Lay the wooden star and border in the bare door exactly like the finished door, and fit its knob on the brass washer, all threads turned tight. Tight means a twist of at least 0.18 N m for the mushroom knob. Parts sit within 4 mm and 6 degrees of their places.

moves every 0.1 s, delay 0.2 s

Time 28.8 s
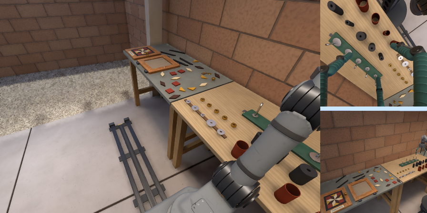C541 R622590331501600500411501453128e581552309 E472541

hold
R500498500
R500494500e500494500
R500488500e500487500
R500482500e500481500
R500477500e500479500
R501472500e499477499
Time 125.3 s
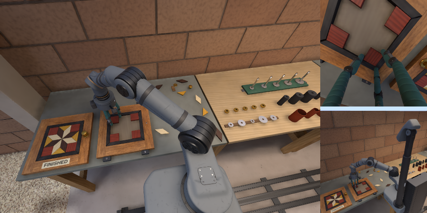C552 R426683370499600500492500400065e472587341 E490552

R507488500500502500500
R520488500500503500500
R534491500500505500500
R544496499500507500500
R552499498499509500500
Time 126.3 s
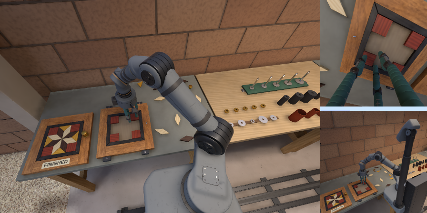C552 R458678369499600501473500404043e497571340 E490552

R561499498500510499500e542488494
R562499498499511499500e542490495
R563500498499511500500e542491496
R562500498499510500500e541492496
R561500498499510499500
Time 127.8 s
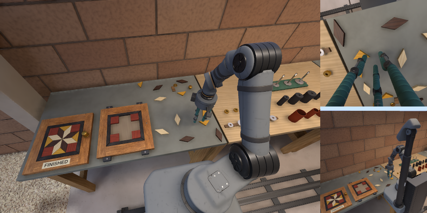C552 R557679366499600500424499435043e562559331 E490552

R511507501500502500500
R505506500500501500500
hold
hold
hold
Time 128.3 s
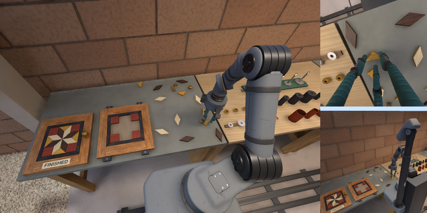C552 R567681366499600500420499440043e568561332 E490552

hold
hold
R499507500
R498514500
R499515500e500512505
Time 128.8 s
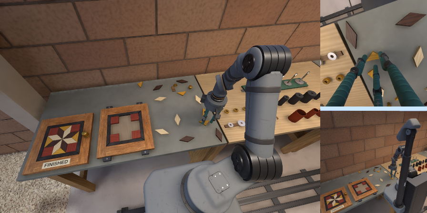C552 R567682366500600500420500440043e568561332 E490552

R500511500e500507503
R501506499e501504501
R500503500
R500502500
hold
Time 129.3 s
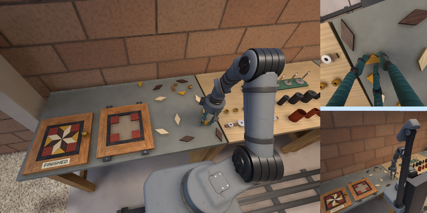C552 R567687366500600500420500440043e568564335 E490552

hold
R500500500500499500481
hold
hold
hold
hold
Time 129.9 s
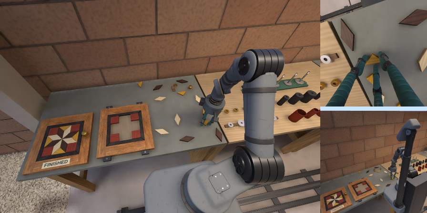C552 R567688366500600500420500440039e568565335 E490552

hold
hold
R500500500500500500493
hold
hold
R500500500500500500504
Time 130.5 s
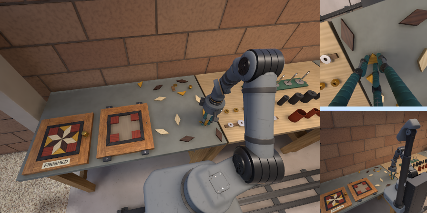C552 R567688366500600500420500440029e568565335 E490552

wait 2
R500494500
R499488500500501500500
R494481499500503500500
R486478499500507500500
R472480499500513500500
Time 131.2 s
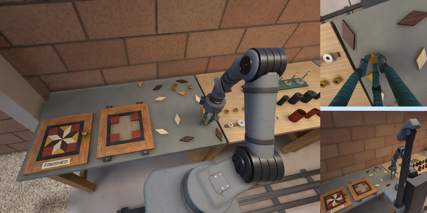C552 R567684366499600500420500441029e568563333 E490552

R459486498500517500500
R448492498499521499500
R443498497499523500500
R441500496500524500500
R442500496500524501500
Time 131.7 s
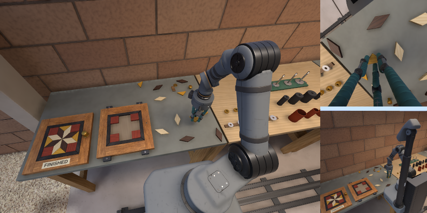C552 R547676365500600500406500467029e557557330 E490552

R441500496500524501500
R441501497500524501500
R441501497500524501500e466506501
R441500497500524501500e466508501
R441500497500524501500e466509501
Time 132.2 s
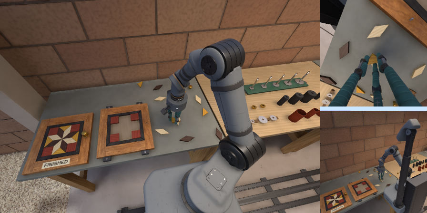C552 R515677363500600500401500510029e538558332 E490552

R441500497501524500500
R441500497501524500500
R443500497500524501500
R448501497500522501500
R456502498501518501500
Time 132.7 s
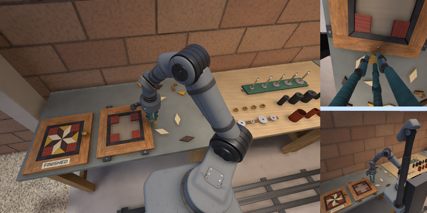C552 R483676361500600501415499552029e517562333 E490552

R466505498501514501500
R476508498500511501500
R486509500500508501500
R493508500500505501500
R498504500
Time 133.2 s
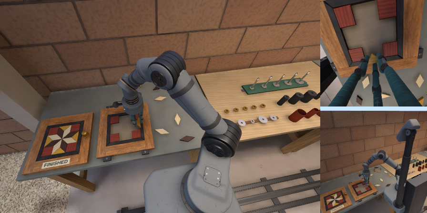C552 R464679360499600501433499574029e502568334 E490552

hold
hold
hold
hold
R500502500
R500504500
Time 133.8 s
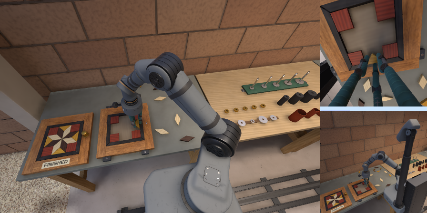C552 R462680360498600501435498576029e501570335 E490552

R500506500
R501506500
R502504500
R502502500
hold
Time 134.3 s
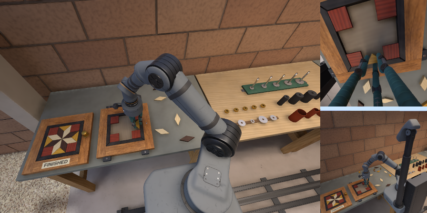C552 R463683360498600501435499576029e500571335 E490552

R501501500
hold
R501501501500500500500
hold
R501501501500500500510
R501501501500500500508
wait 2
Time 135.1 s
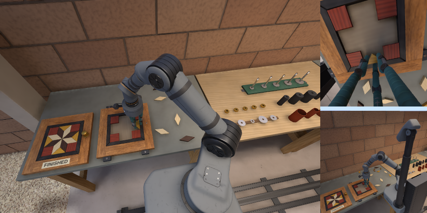C552 R463683360498600501435498576029e500571335 E490552

R500500500500500500507
R500495500
R502489500
R511487503500498500500
R522488506500496500500
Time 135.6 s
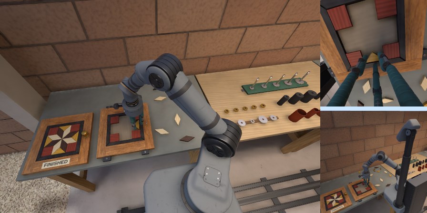C552 R463682360498600501435498576042e501571335 E490552

R535493509500494500500
R545498510500492500500
R553500512500491499500
R557499514500490499500
R558500515500489500500
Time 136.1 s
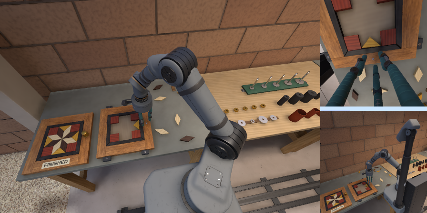C552 R477678364498600501429498570044e512565335 E490552

R558500514500489500500e539498503
R559500514500490499500
R559500514500490499500
R559500514500489499500
R558500515500489500500
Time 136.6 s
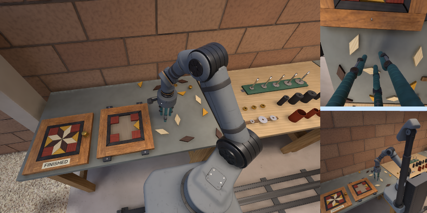C552 R509678371498600501416498555044e532563337 E490552

R558500514500490500500
R559500514500490499500
R558500514500489499500
R557500514500489499500
R552500512500490499500
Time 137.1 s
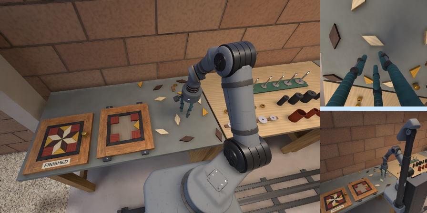C552 R541678379499600501407498538044e552563339 E490552

R545501511501492500500
R535503509501494500500
R526506507500495499500
R515507504500496499500e508508502
R506507502e504507500
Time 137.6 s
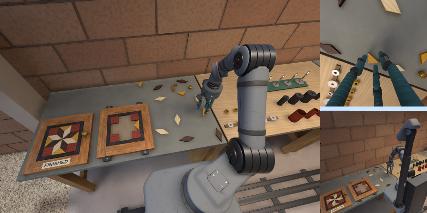C552 R567679385498600501402498522044e567565342 E490552

R502503500
hold
hold
hold
hold
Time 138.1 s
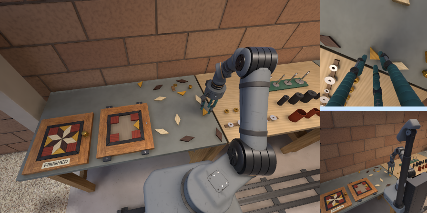C552 R571681386499600501402499518044e570568343 E490552

R500508500
R500515500
R500515500
R500511500
R500507500
R500504500
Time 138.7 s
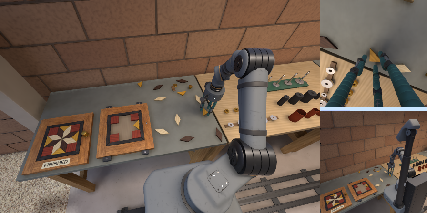C552 R571685386499600500402499519044e570570344 E490552

hold
hold
R500500500500500500480
hold
hold
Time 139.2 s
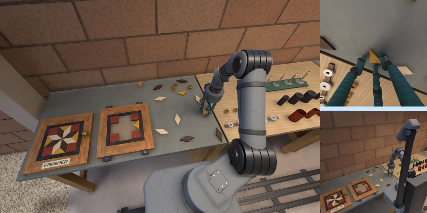C552 R571688386499600501402499518044e570572345 E490552

hold
hold
hold
R500500500500500500493
hold
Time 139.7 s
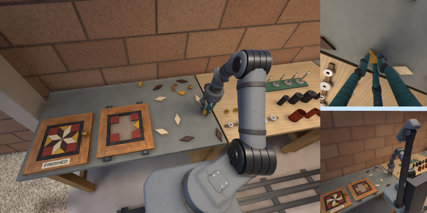C552 R571688386499600501402499518029e570572346 E490552

R500500500500500500504
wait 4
R500494500
R499487500
R494481499
R486478497500499500500
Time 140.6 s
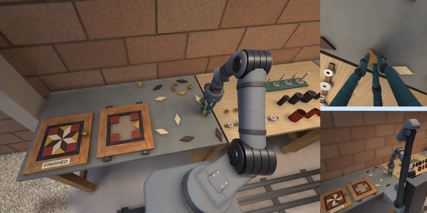C552 R571687386499600501402499519029e570571345 E490552

R472480494500497500500
R458485490500496500500
R448493488499496499500
R443498487499496500500
R441500487499496500500
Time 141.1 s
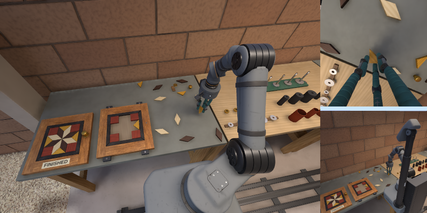C552 R560677383499600501401499515029e563563340 E490552

R442500487500496501500
R442500486500496501500e468502495
R442500486500496500500
R441500486500496500500
R440500487500495501500
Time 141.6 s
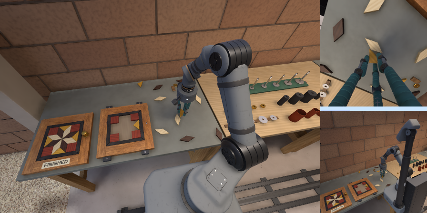C552 R529676376500600501400499508029e544561338 E490552

R441500487499495501500
R442500487499496501500
R441500487500496501500
R442501487500496500500
R442500487500496500500
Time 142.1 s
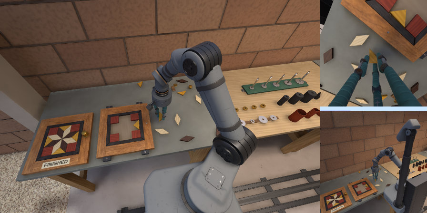C552 R496676369499600500400499499029e524563337 E490552

R441500487500496501500
R442500487501495501500
R441500487501495501500
R441500487500496501500e463516495
R443501487500496501500
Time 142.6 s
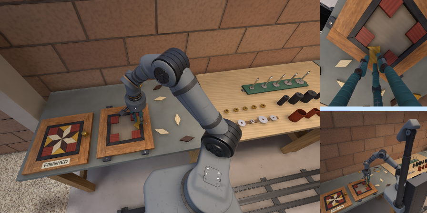C552 R465676362499600500400499491029e502567335 E490552

R448501488500496501500
R455502490501497501500
R465506492501497501500
R476508494
R486508498500499501500
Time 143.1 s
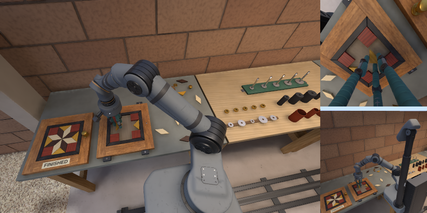C552 R436677356499600500401499485029e482576333 E490552

R494507500
R498505499500499500500
hold
R500500500
hold
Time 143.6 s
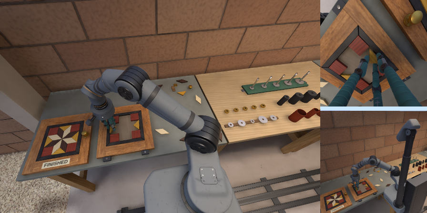C552 R428681354499600500402499482029e476580332 E490552

hold
hold
R500501500
R500503500500501500500
R500506500
R499506500
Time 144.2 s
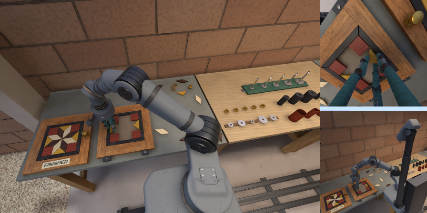C552 R428681354499600500402499482029e476580332 E490552

R499505500
R498503500
hold
hold
hold
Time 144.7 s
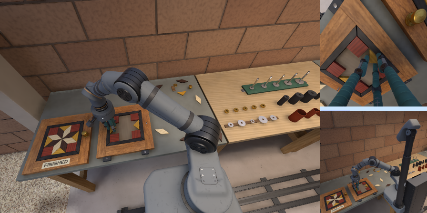C552 R427683354499600500402499483029e475582332 E490552

R500500500500500500510
R500500500500500500508
hold
hold
R500497500500500500507
R501491500
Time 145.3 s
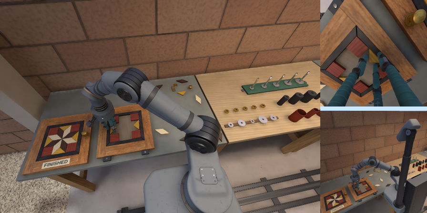C552 R427683354499600500402499483037e475582332 E490552

R507487504500499500500
R516487511500498500500
R528490519500496500500
R537495525500495500500
R545499530499494500500
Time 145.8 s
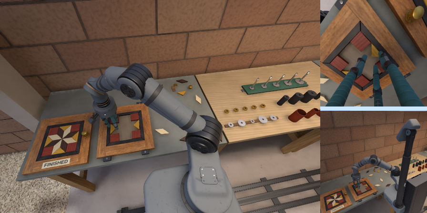C552 R432678357499600501402499480044e478578333 E490552

R550500534499493500500
R553500536500492499500
R553500536500492499500
R554500536500492499500
R553500535500492500500e536502517
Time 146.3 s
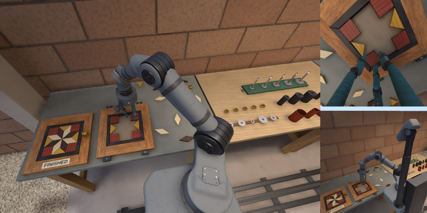C552 R458677374499600500405499468044e495573341 E490552

R553500536500493500500
R553500536500493500500
R553500536500492499500
R553501536500492499500
R553500536501492500500
